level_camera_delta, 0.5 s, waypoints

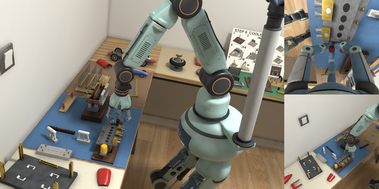R -2 770 1013, 0 100 5, -85 -2 52, 17, tips 0 -16 145, 15 9 146, -14 9 146. Base. Camera 851, 7 52 85, 99 -14 0

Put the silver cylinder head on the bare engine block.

R489469492500509501541t500473501i522512501m478512501 B500500500
